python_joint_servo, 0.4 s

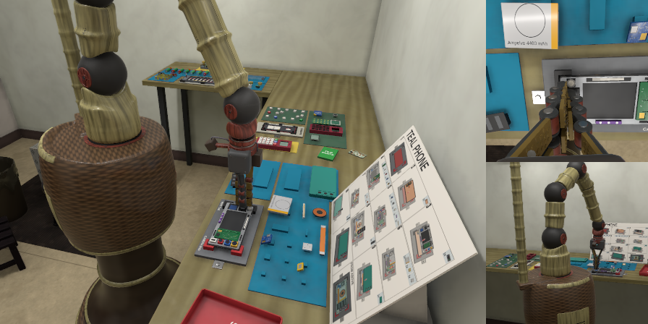R joints 59 7 41 103 8 29 -24, 278 -378 39, 6 4 -100, -67 -74 -7, 0. Torso joints 210. Camera -65 -991 577, 42 75 -51, 88 -48 2
arm.servo_j([1.034, 0.120, 0.723, 1.801, 0.140, 0.508, -0.422])
arm.gripper.move(0.000)
torso.move(0.210)

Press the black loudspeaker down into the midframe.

arm.servo_j([1.033, 0.123, 0.718, 1.799, 0.139, 0.527, -0.420])
torso.move(0.209)
